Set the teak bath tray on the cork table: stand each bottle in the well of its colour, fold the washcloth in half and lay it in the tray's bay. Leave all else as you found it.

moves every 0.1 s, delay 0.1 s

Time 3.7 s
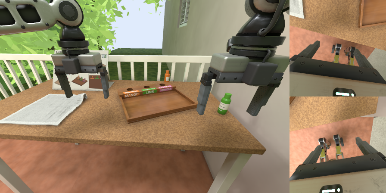C528 R548540306500600500600500495110e606497266 L454543333500600500600500495110e402501284 E502528

hold
R500498500 L500498500
R500492500e500492500 L500493500e500492500
R500485500e500484500 L500485500e500484500
R500479500e500479500 L500478500e500479500
R500475500e499478500 L500474500e501478500
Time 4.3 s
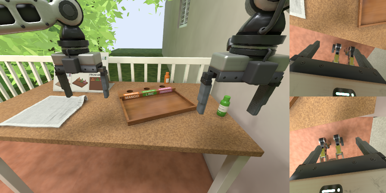C528 R548540306500600500600500495110e606498265 L454543333500600500600500495110e402502284 E502528

R500474500e499478500 L500475500e501478500
R500478500e500479500 L500478500e500479500
R500479500e500479500 L500479500e500479500
R500480500e500479500 L500480500e500479500
R500479500e500479500 L500479500e500479500
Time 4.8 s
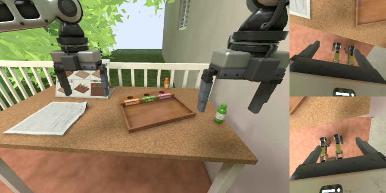C528 R548538306500600500600500495110e605498265 L454541333500600500600500496110e402501284 E502528

R500480500e500479500 L500479500e500479500
R500480500e500479500 L500480500e500479500
R500480500e500480500 L500480500e500479500
R500483500e501481500 L500483500e499481500
R500489500e501484501 L500489500e498485501
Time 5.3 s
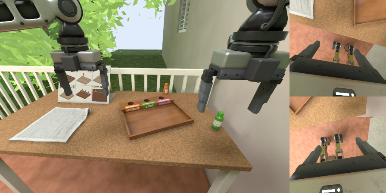C528 R548539306500600500600500495110e606498265 L454541333500600500600500495110e402501284 E502528

Le499493501
hold
hold
hold
hold
B500500501
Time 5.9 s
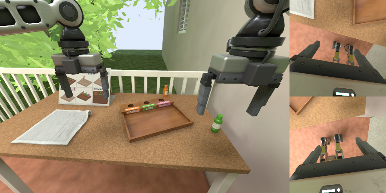C528 R548540306500600500600500495110e606497266 L454543333500600500600500495110e402501285 E502528

B502500506
B505500515
B509500526
R499500501 B513500535
L499500500 B516501544
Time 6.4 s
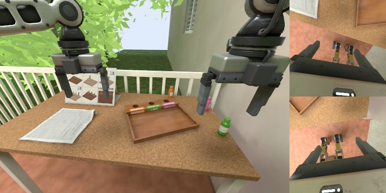C528 R548540306500600500600500495110e606497263 L454543333500600500600500495110e403501285 E502528

L499500500 B518501552
B520501559
L499500500 B522501565
B525502570
R499500500 B526502575
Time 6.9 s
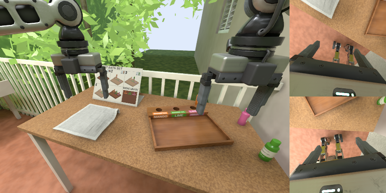C528 R547540306500600500600500495110e607497262 L454543333500600500600500496110e403501286 E502528

B527502578
R499499500 B528502580
B528502581
B528502581
B527502579
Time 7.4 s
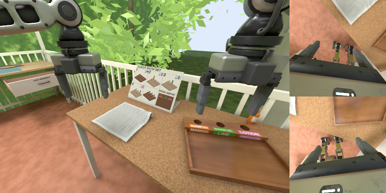C528 R547540307500600500600500495110e607497261 L454543332500600500600500496110e404501286 E502528

B526502576
B525502572
B523501567
B521501561
B519501554
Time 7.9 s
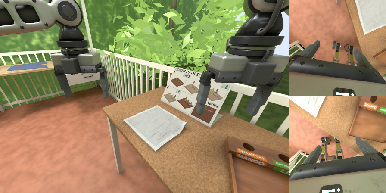C528 R547540306500600500600500495110e606497262 L454543332500600500600500495110e403501285 E502528

B516501546
B513501537
R501500499 B510500528
B506500519
L502500500 B503500509
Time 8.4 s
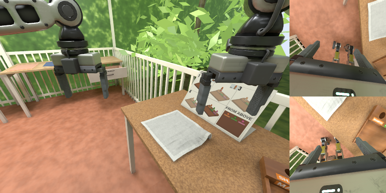C528 R547540306500600500600500495110e606497265 L454543332500600500600500495110e402501285 E502528

R501500499 B503500496
B506500480
B512499464
R501500500 L501500501 B517499450
B521499440
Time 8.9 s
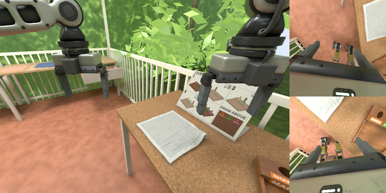C528 R548540306500600500600500495110e605497267 L454543333500600500600500495110e401501282 E502528

R501500500 L501500501 B523499434
B523499433
L501500500 B521499438
B518499447
B513499460
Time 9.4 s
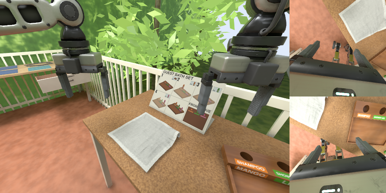C528 R548540306500600500600500495110e605497266 L455543333500600500600500495110e401501282 E502528

B508500477
L498500499
R498499500
hold
hold
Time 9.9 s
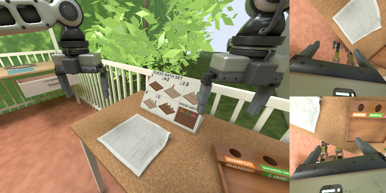C528 R548540306500600500600500495110e606497266 L454543333500600500600500496110e402501285 E502528

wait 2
E499501
E486513
E460537
E434562
E422573
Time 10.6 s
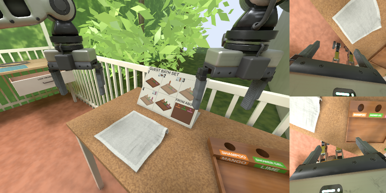C531 R543539309500600500600500501110e604496272 L449542330500600500600500501110e399500279 E499531

E433562
hold
hold
hold
hold
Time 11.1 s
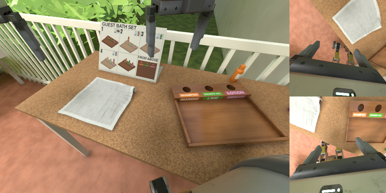C547 R517533322500600500595500531110e586491304 L421536314500600500595500531110e388494250 E481547

hold
hold
hold
R504502503500501500500
R510505507501502500495
R521509513502504501500
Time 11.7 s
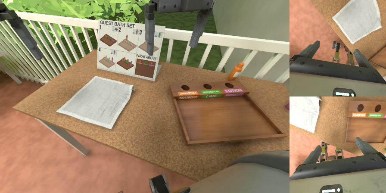C547 R518534323500600500595500530109e586491305 L420536313500600500595500531110e388494250 E481548

R530513519503506501494
R538516525504508501500
R542518528504509501495e529522487
R544519529505510501500e528522485
R545519529505510500495e525523486
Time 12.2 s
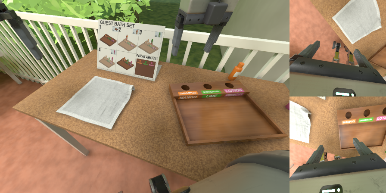C547 R536542335498600507599501517094e599500300 L420536313500600500595500531110e388494250 E481548

R545519529505509500500e521523487
R545519530505509500495e519523487
R545519529505510500500e515519488
R545519529505510499496
R545518530505509499500
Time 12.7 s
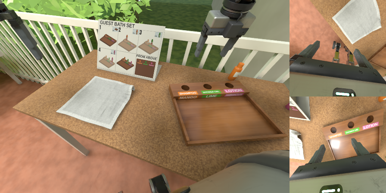C547 R561552350500599516600500499080e610513293 L420536313500600500595500531110e388494250 E481548

R545519530505509499496
R545519529505510500500
R545518529505510499496
R546518528505510499500
R546518527505509499500
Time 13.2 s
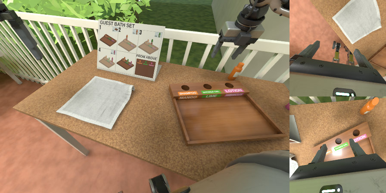C547 R586563366505597523598500481072e614520289 L420536313500600500595500531110e388494250 E481548

R548518524505509499500
R549518521505509498500
R550518518506510498500
R550517516505510498497
R546515513504508498500
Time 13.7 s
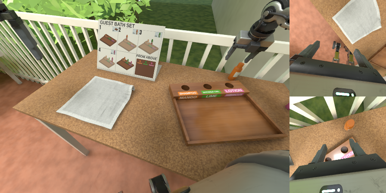C547 R613573377512595530593500464071e615523288 L420536313500600500595500531110e388494250 E481548

R538513511504507499500
R525508508503505499500
R514504505502503499500
R506501502
hold
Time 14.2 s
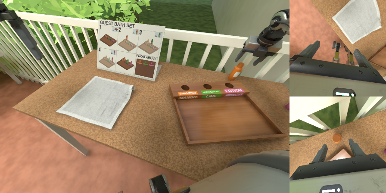C547 R629578381517593533589500455069e614524290 L420536313500600500595500531110e388494250 E481548

R500500500
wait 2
R501507502
R501515505500500500493
R502526510
R504535513
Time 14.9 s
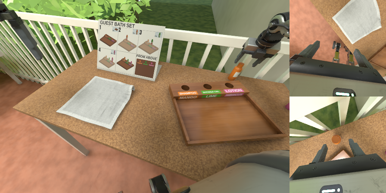C547 R629581381517593533589500455062e613525292 L420536313500600500595500531110e388494250 E481548

R505536513
R504531511
R503520508
R502511504500500500497
R501504502500500500497
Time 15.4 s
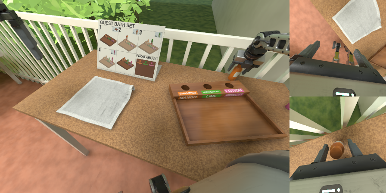C547 R631598387517593533589500455062e606529301 L420536313500600500595500531110e388494250 E481548

hold
R500500500
R500500499500500500476
hold
hold
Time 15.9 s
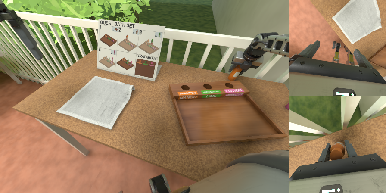C547 R632599388517593533589500455037e606530302 L420536313500600500595500531110e388494250 E481548

hold
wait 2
R500495500
R499489500
R494481498e505489493
R487475496
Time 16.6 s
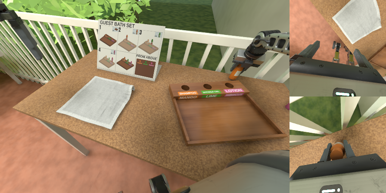C547 R631596388517593533589500455037e606529301 L420536313500600500595500531110e388494250 E481548

R477472491
R469473488
R461477485
R455483483
R452489482
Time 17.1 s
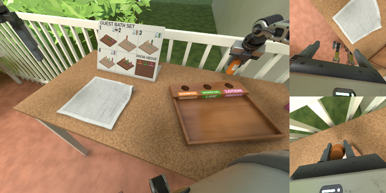C547 R615583382517593533589500455037e612524293 L420537313500600500595500531110e388494250 E481548

R452494481
R451499481
R450502481
R450503481
R450504481
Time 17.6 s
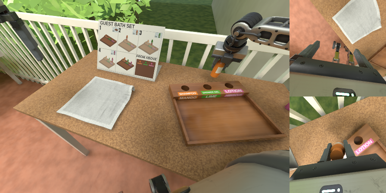C547 R589581372517593534589500455037e614525290 L420537313500600500595500531110e388494250 E481548

R450503481
R451503481
R457503483
R465502487e487491514
R476501491
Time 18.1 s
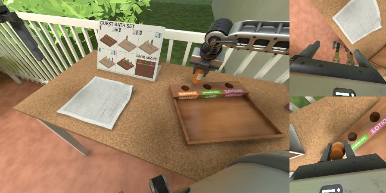C547 R563583363517593533589500455037e609523297 L420537313500600500595500531110e388494250 E481548

R486500494
R494501497
hold
hold
hold
hold
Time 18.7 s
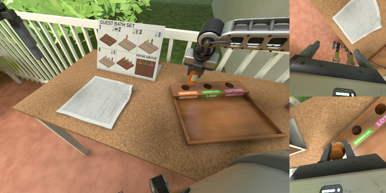C547 R558582361517593533589500455037e606520300 L420536313500600500595500531110e388494250 E481548

R497501499
R492504499
R489508499
R489511499
R492513499
R496515499
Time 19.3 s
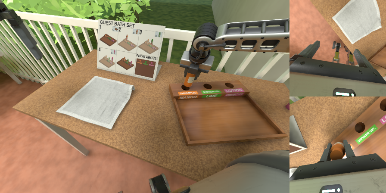C547 R554585360517593533589500455037e604520303 L420536313500600500595500531110e388494250 E481548

R499515499
R500515500
R500514500
R500513500
R500509500
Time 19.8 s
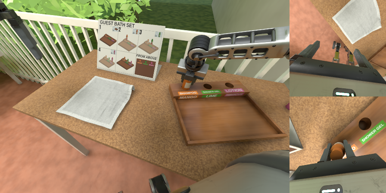C547 R553593360517593533589500455037e602522305 L420536313500600500595500531110e388494250 E481548

R500506500
hold
hold
hold
R500500500500500500528
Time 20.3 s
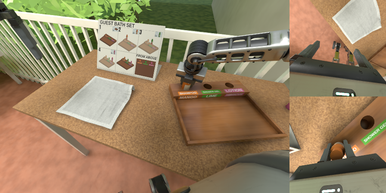C547 R553596360517593533589500455037e602523305 L420536313500600500595500531110e388494250 E481548

hold
hold
hold
R500497500
R500492500
R502483500
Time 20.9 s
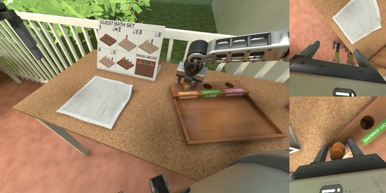C547 R553596360517593533589500455065e602523305 L420536313500600500595500531110e388494250 E481548

R505472502500502500500
R512469504499505501500
R522471508497508501500
R533478507496512502503e510494488
R542486503496516503500
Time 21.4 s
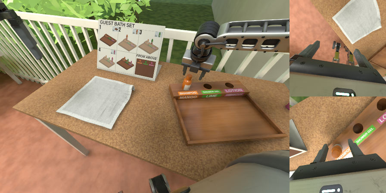C547 R559583362518594530586500449065e605520302 L420536313500600500595500531110e388494250 E481548

R547491495496518504500
R549493486495519504500
R546493482496518504500
R540494483496515503500
R531496486497512502503
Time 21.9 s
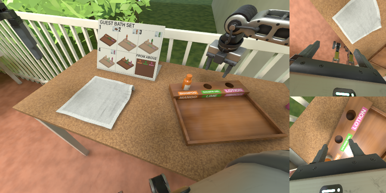C547 R585577356518597516563501423068e616525287 L420536313500600500595500531110e388494250 E481548

R520497491498508502500
R511498495499504501500
hold
hold
hold
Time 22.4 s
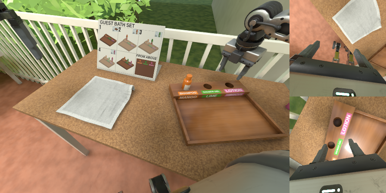C547 R593575353517598511555500417068e618527283 L420536313500600500595500531110e388494250 E481548

hold
hold
hold
B500500497
B500500488
B500500475
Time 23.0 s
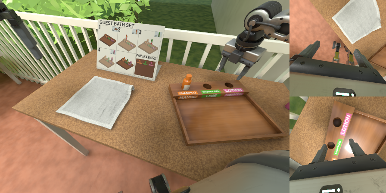C547 R593575353517598511555500417071e618526284 L420536313500600500595500531110e388494249 E481548

R501501499 B500500462
R502501499500501500500 L501500501 B500500450
B500500440
B500500433
L501500500 B500500428
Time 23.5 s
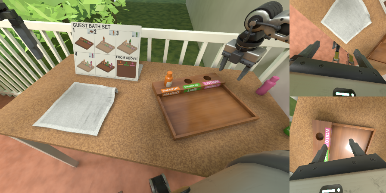C547 R593576353517598511555500416071e616527286 L420536313500600500595500531110e388494247 E481548

B500500425
B500500425
B500500427
B500500431
B500500438
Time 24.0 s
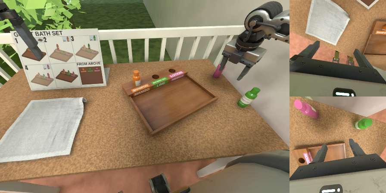C547 R593576353517598511555500416071e616527286 L420536313500600500595500531110e388494247 E481548

B500500448
B500500459
B500500470
L499500499 B500500483
R498500501 L498500499
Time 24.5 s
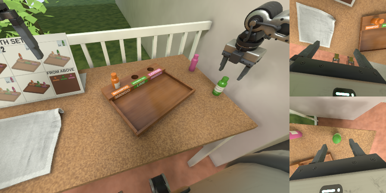C547 R593576353517598511555500416071e617527284 L420536313500600500595500531110e388494249 E481548

hold
hold
R501500500
hold
hold
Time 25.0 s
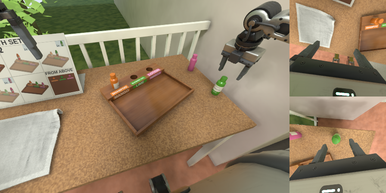C547 R592576353517598511555500416071e618526284 L420536313500600500595500531110e388494250 E481548

R498504501
R497511502500500500492
R498524504
R501535506500500500496
R504539506
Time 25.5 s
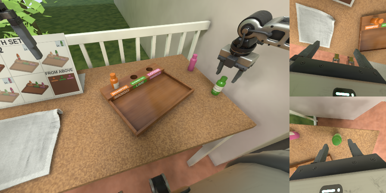C547 R592583354517598511555500416061e617527285 L420536313500600500595500531110e388494250 E481548

R505536504
R504525503
R503514501
R501506501
hold
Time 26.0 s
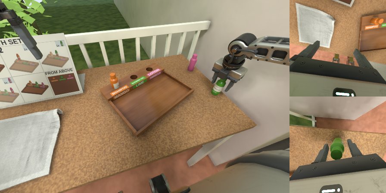C547 R594597356518598511555500416061e616528287 L420536313500600500595500531110e388494250 E481548

hold
R500499500500500500474
hold
hold
hold
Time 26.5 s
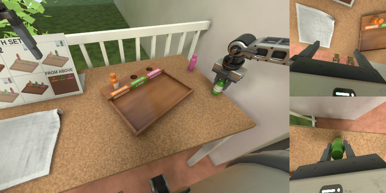C547 R594597356518598511555500416037e616528287 L420536313500600500595500531110e388494250 E481548

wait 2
R500495500
R499489500500499500500
R493483501501498500500
R485479503500497500500
R473480506500494500500
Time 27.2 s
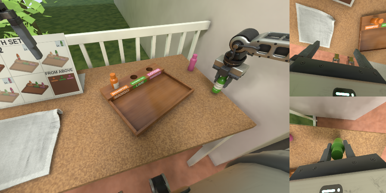C547 R592592356517598512556500417037e616527287 L420536313500600500595500531110e388494250 E481548

R462485508500492500500
R454491510500490500500e481486526
R449495511500489500500e477486529
R447496511500489500500e474487529
R447498511500488501500e471490529
